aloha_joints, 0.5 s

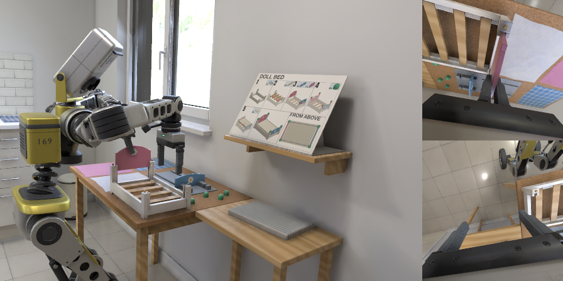R joints 46 107 -29 131 -69 95 -149, 261 -377 247, 0 0 -100, 0 100 0, 110. L joints 104 40 -95 138 -99 88 -82, 339 112 195, 34 0 -94, 0 100 0, 7. Torso joints 362. Base. Camera -316 -1362 547, 60 78 -18, 80 -60 6
[1.820, 0.705, -1.653, 2.414, -1.733, 1.530, -1.426, 0.07, 0.797, 1.867, -0.508, 2.284, -1.211, 1.665, -2.594, 1.00, 0.362, 0.000, 0.000, 0.000]

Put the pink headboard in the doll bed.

[1.737, 0.698, -1.728, 2.423, -1.872, 1.497, -1.393, 0.00, 0.797, 1.867, -0.508, 2.284, -1.211, 1.664, -2.594, 1.00, 0.362, 0.000, 0.000, 0.000]
